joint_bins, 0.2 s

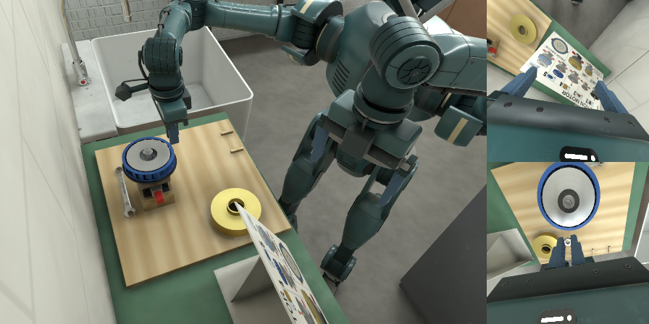R joints 99 48 -86 89 97 -101 -113, 498 -259 236, -1 0 -100, -40 -91 0, 12. L joints 139 22 -118 74 -46 98 -136, 470 134 413, 0 0 -100, 0 100 0, 110. Torso joints 432. Base. Camera 866 233 839, -52 -40 -75, -66 74 6

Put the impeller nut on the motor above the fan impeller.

129 123 123 100 125 131 54 1 128 128 128 129 128 128 128 255 129 128 128 128
